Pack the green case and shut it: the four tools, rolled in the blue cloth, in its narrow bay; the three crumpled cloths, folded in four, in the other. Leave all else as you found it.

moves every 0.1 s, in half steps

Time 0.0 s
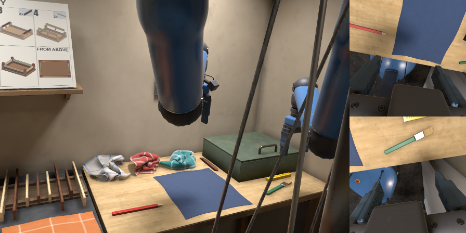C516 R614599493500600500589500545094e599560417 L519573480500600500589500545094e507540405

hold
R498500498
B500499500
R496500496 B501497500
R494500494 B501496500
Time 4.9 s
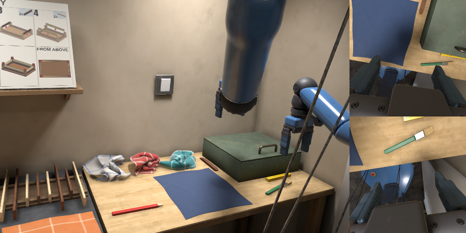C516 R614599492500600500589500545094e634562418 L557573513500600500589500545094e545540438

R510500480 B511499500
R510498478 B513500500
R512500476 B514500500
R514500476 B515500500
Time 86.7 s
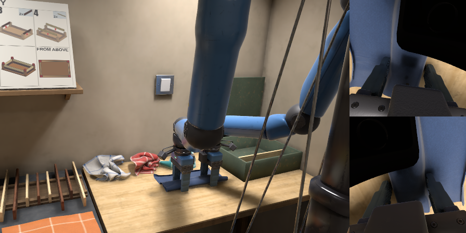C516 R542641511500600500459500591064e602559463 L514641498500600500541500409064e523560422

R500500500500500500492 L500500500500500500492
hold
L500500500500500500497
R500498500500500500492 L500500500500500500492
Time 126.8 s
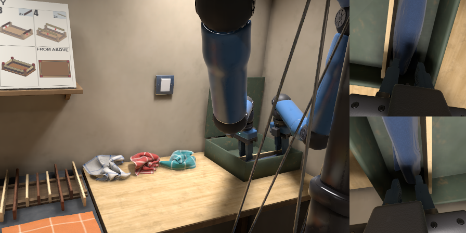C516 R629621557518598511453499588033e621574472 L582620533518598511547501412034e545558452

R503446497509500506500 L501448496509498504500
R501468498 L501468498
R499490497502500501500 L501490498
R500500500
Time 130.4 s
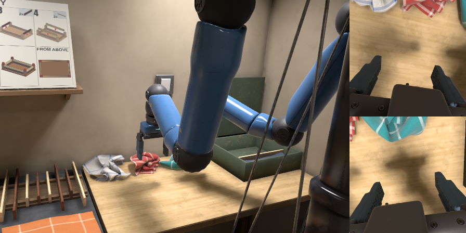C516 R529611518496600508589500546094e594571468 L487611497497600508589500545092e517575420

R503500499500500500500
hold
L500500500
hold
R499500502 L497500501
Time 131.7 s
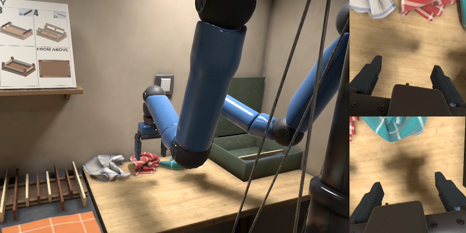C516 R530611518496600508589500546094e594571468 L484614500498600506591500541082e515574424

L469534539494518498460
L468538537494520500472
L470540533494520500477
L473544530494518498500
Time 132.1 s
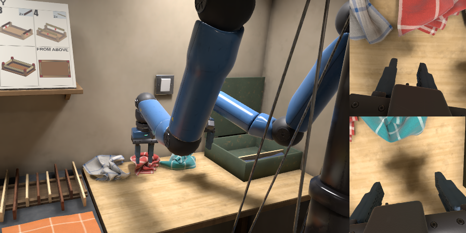C516 R530611519496600508589500546094e594571468 L477623508500600501596500526038e510570433

L476546527496516499495
L478548523
L478550522
L484544517
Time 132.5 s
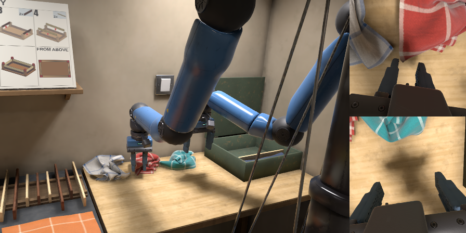C516 R530611519496600508589500546094e594571468 L472635514500600500598500521033e506565441

L489536511
L492528510
L496520511
L498514510
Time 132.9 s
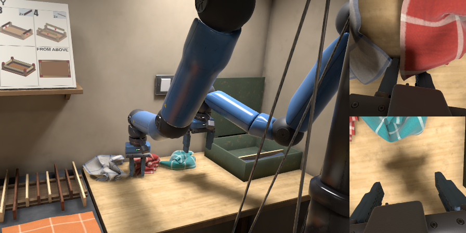C516 R530611519496600508589500546094e594571468 L471640516500600500598500521033e504562445

L498508510
L499504508
L498500506
hold
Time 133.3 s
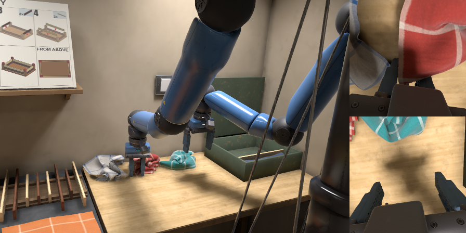C516 R530611519496600508589500546094e594571468 L470641518500600500598500521033e503560448

hold
L501500498500500500493
hold
hold
hold
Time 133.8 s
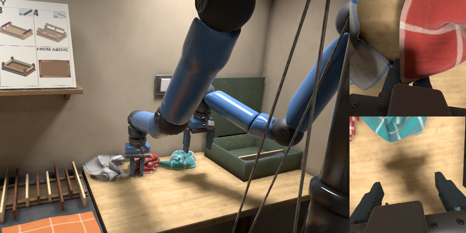C516 R530611519496600508589500546094e594571468 L470641518500600500598500521026e503560448

hold
hold
L500500500500500500495
hold
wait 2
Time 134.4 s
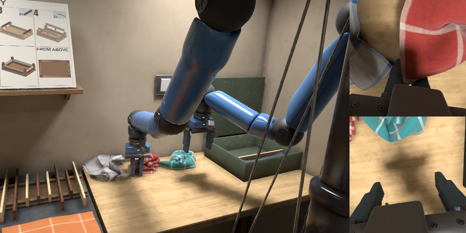C516 R530611519496600508589500546094e594571468 L470641518500600500598500521021e503560448

L500498500500500500495
hold
hold
L500500500500500500492
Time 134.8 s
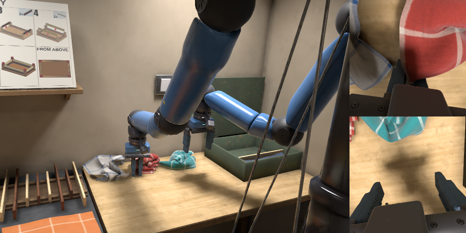C516 R530611519496600508589500546094e594571468 L470641518500600500598500521009e503560448

hold
hold
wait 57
L503492493
L505482483
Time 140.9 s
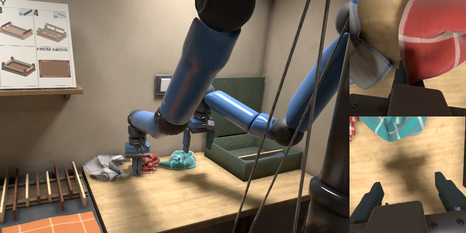C516 R530611519496600508589500546094e594571468 L471641517500600500598500521007e503561447

L504476474
L505474465
L505476461500502500500
L505482461500504500500
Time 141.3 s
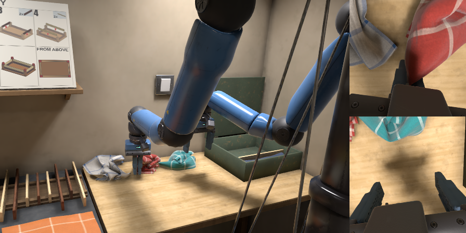C516 R530611519496600508589500546094e594571468 L472635510500600500598500521007e506567438

L505484461500506500500
L504484458498506499500
L502486458498506499500
L501488455500504500500
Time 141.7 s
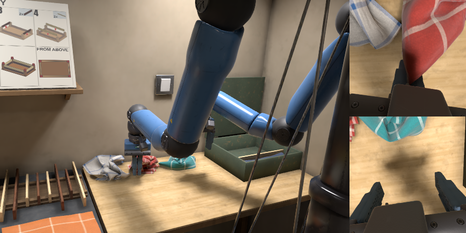C516 R530611519496600508589500546094e594571468 L472632501500600500599500516007e509571430

L501490453500504500500
L501492455500506500500
L500496461
L501500470500502500500
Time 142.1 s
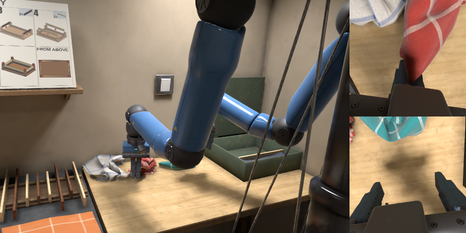C516 R530611519496600508589500546094e594571468 L473630491500600501599500513007e512574421

L500500485
hold
hold
hold
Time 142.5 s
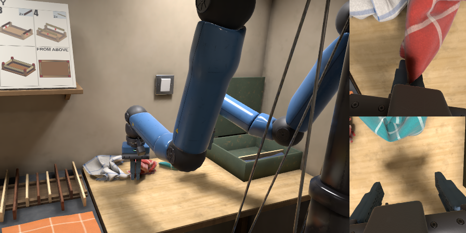C516 R530611519496600508589500546094e594571468 L472630489500600500599500513007e513574420

hold
R503500497502496505500 L499484504505504498500
R507498494507490509500 L499466508512506496500
R511498489511484515500 L499452513520508497500
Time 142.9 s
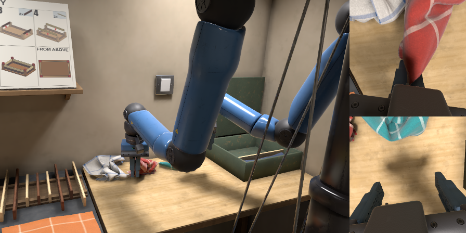C516 R530611518492599510587502549094e597572466 L472627490502600505599498510007e513575419

R514498486514480519500 L502442516525510497500
R516496487516480519500 L504436517526510495500
R514496486516480519500 L505434515526512495500
R514498486514480519500 L507436516526512495500
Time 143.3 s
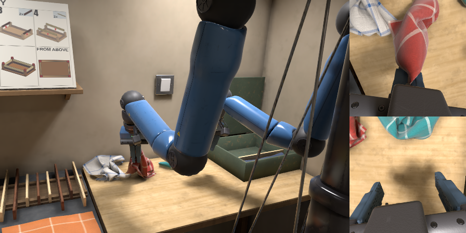C516 R533611515476595519578508563094e609576457 L473613494506597524600494501007e514575416

R514498486514480519500 L509438516526510493500
R512496486516480519500 L509438514526510493500
R512496486516480519500 L510438513526512495500
R514496486514480519500 L513438512526512495500
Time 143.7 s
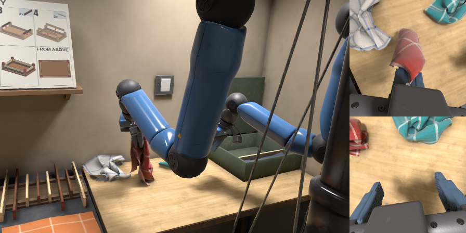C516 R536610512459588524565510575094e620578449 L475599497512590542599491491007e514576414

R515494484514480519500 L515438510526510495500
R513496484516480519500 L518438509526510495500
R515496484515480521500 L520438508526510495500
R516494483513478520500 L526438506526512495500
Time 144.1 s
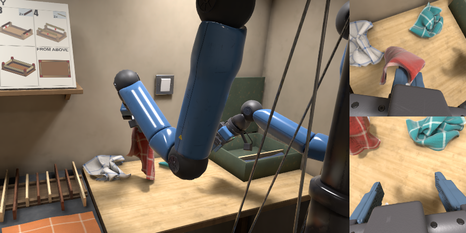C516 R539609508442577526551510585094e631577439 L479585499519579558598490481007e514576412

R516494483514478519500 L528436505526512495500
R513494484514480519500 L529438507526510495500
R513496484514480519500 L531438508526510495500
R516496483516480519500 L532440506526510495500
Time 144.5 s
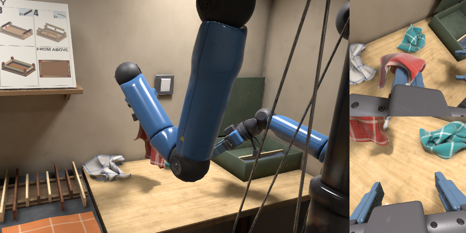C516 R543608505428565523535506593094e636575430 L486571501527566570595492471007e515576410

R516494483516480519500 L535442505526512495500
R512494486513484516500 L536442506524512494500
R509496488508488512500 L536444508524510494500
R505500493504494506500 L538446509522508494500
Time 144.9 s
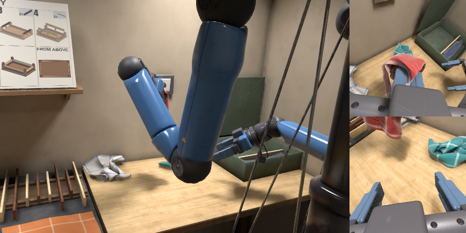C516 R545606501418553519523501597094e637573423 L493558502535550579592495462007e516577409

L541448510521508496500
L543450511521510496500
L544452509521510496500
L538460507516506498500
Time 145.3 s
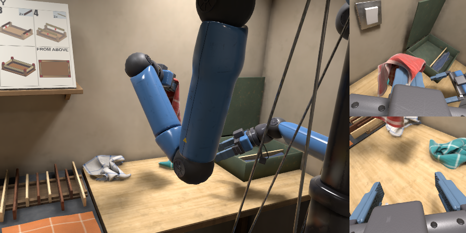C516 R546607501417553519522500597094e637573423 L503546504542536583589498455007e517577409

L530472506512504498500
L516484504507504499500
L504496500503502499500
hold
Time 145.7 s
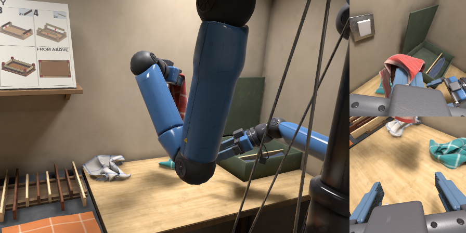C516 R546607501417553519522500597094e637573423 L507543505545531584588500453007e518577408

L498500499
hold
hold
hold
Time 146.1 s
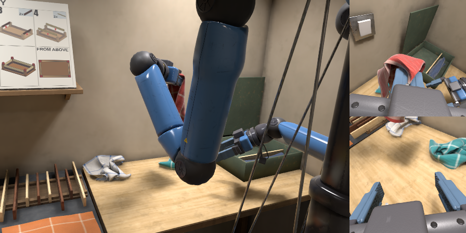C516 R546607501417553519522500597094e637573423 L507543505545531584588500453007e518577408

hold
hold
hold
hold
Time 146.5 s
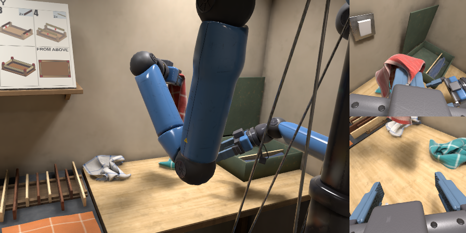C516 R546607501417553519522500597094e637573423 L507543505545531584588500453007e518577408

hold
hold
hold
hold
